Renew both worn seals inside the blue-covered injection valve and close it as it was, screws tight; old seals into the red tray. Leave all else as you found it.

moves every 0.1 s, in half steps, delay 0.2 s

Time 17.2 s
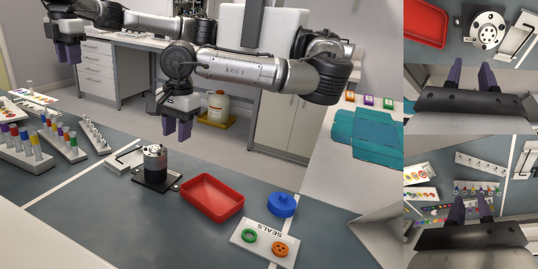C527 R409552441500600500588500452028e413527520 L485583398500600500418500557036e569542402

L400526547
L408534543500504500500
L431544532500504500500
L455548521
L480542508
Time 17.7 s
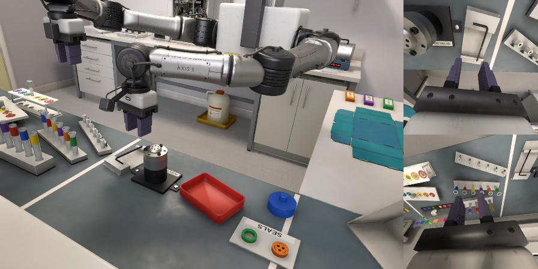C527 R409552441500600500588500452028e413527520 L460588411500600501420500560036e543543417

L492528504
L498514499
hold
hold
hold
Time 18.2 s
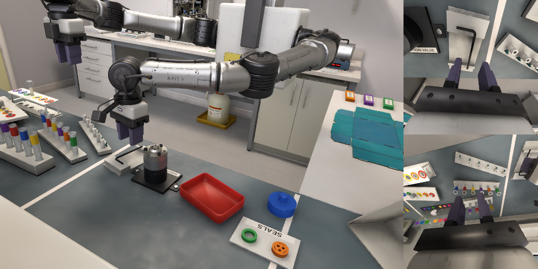C527 R409552441500600500588500452028e413527520 L455596413500600500420500560036e536548424

L501512498500502500484
L499526497
L499538497500502500500
L500542500500502500500
L501536498e499512504
L501526498
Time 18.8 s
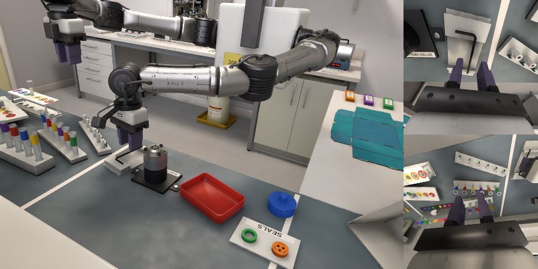C527 R409552441500600500588500452028e413527520 L455601412500600500421500561027e536550424

L500512500
hold
L500500500
L501500498500500500480
hold
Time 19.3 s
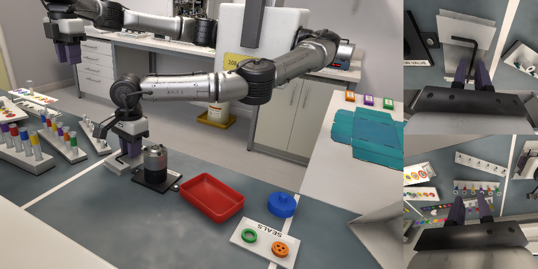C527 R409552441500600500588500452028e413527520 L455606412500600500421500562020e536553425

hold
hold
hold
hold
hold
hold
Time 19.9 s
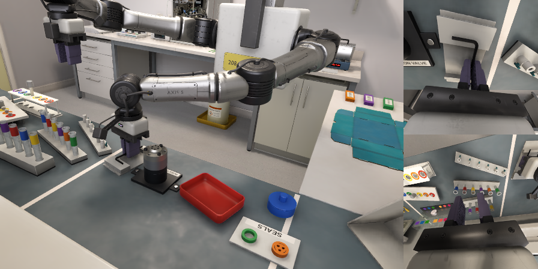C527 R409552441500600500588500452028e413527520 L455606412500600500421500562004e536553425

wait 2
L500486500
L500472500
L503450497497504501500
L509436492497510503500
L518426485494520506500
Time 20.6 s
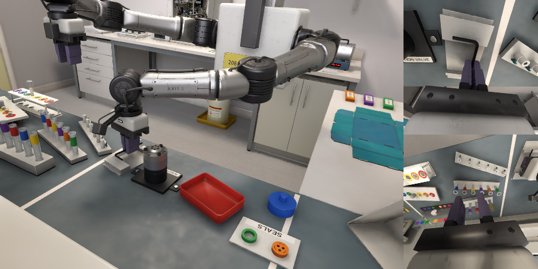C527 R409552441500600500588500452028e413527520 L455603412500600500422500562003e536551425

L526430479490528511500
L532440475487532515500e559464450
L533452475487534515500
L531460476489534513500
L528466478491534516500
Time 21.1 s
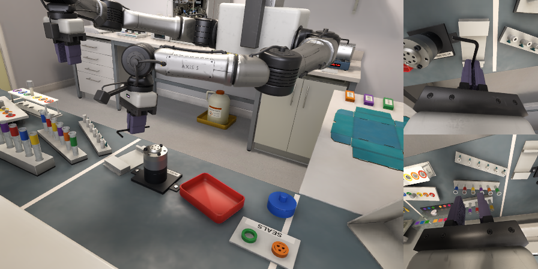C527 R409552441500600500588500452028e413527520 L461585407490599492437500578003e546543415

L531468476491534516500
L531470476492534516500
L531474476494534517500
R503500499500500500506 L530476478494534519500
R514498490499500497500 L530476478494534519500
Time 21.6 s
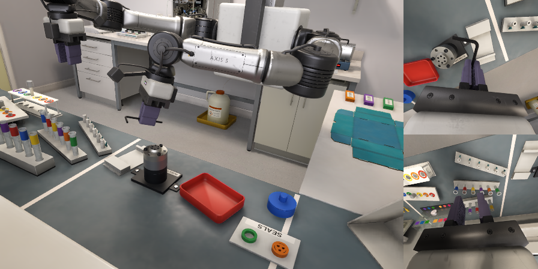C527 R409552441500600500588500452028e413527520 L469576401472596490464500593003e562540405

R532496479494500492500 L530478480496532518500
R559494461491500482500 L530478478498532518500
R581492447489500477500 L530480478500534519500
R595490436485500474500 L532480479500534519500e552510488
R602490434484500472500e519508454 L532480481500534519500
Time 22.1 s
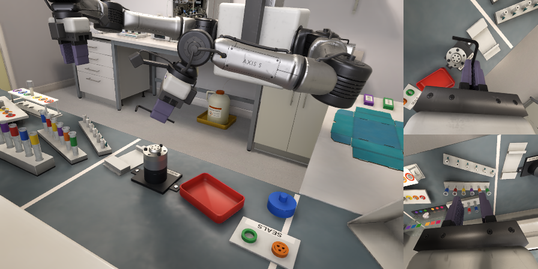C527 R416551436507600496588493452034e414528517 L476571396456590496491500600003e577542399

R602492433485500470500e522508452 L532480481502534520500
R602490433484500472500 L531484483505534518500
R600492432484500472500 L532484481505534518500
R600492434484500472500 L532484481505534518500
R600494434486500472500 L531486483505532516500
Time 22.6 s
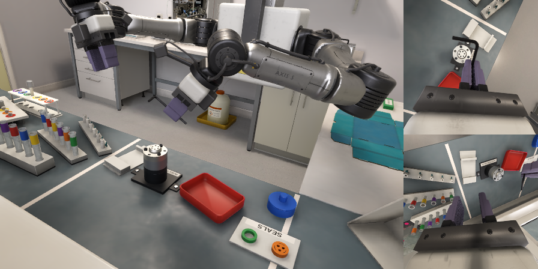C527 R444549417533593482582462456034e419530504 L486565391441580515525500597003e590546397

R602494434486500472500e535520451 L528490486506528513500
R602498434485500474500e537520451 L520492492506520508500
R599500436485500474500e539520452 L509496497503510505500
R591506441488500479500e538520454
R578518450492500487500e541528459
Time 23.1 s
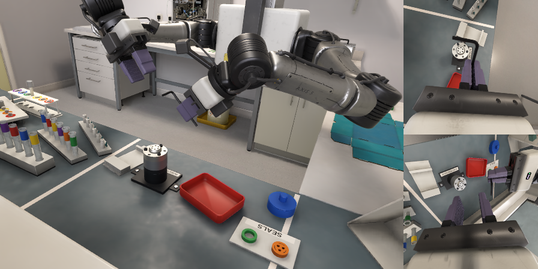C527 R471547400554579471569438462034e428536490 L492562387438571533547500588003e595552397

R560528465494500492500e531528468 L500500500
R544534475496500494500e521524482
R528534484
R520522490
R510512495
